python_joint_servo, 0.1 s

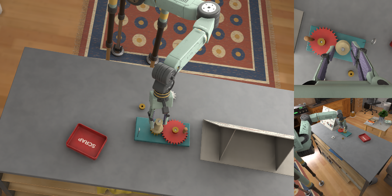R joints -74 104 89 99 92 75 -50, 778 242 97, 33 14 -93, 40 -92 0, 46. Torso joints 618. Base. Camera 1463 173 1461, -50 0 -87, -23 96 13
arm.servo_j([-1.292, 1.812, 1.546, 1.720, 1.605, 1.318, -0.879])
arm.gripper.move(0.046)
torso.move(0.618)
base.move(0.000, 0.000, 0.000)

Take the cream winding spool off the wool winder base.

arm.servo_j([-1.288, 1.815, 1.549, 1.720, 1.607, 1.322, -0.881])
arm.gripper.move(0.022)
